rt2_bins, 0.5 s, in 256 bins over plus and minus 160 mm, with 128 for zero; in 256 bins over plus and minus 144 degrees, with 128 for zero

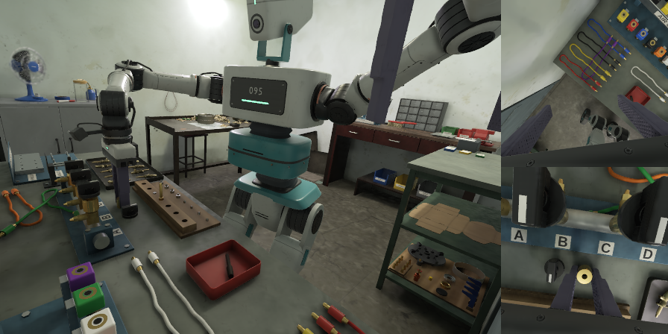R 489 -175 858, 0 0 -100, -22 -98 0, 27. L 464 464 1175, 0 0 -100, 59 -81 0, 128. Base. Camera 811 461 1195, -78 -54 -32, -59 81 8

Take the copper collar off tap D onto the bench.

0 128 128 127 128 128 128 175 128 128 128 128 128 128 0 128 128 128
